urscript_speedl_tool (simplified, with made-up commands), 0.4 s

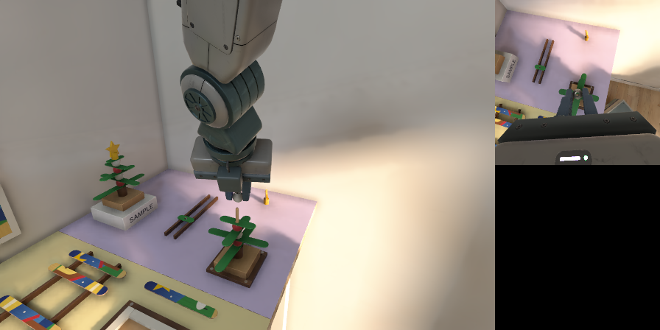R -16 229 400, 4 86 50, 100 1 -10, 18. Camera 392, 0 40 92, 100 -1 0

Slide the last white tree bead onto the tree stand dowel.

speedl(in_tool([-0.012, -0.004, 0.021, 0.00, -0.01, 0.03]), a=5)
rq_move(254)
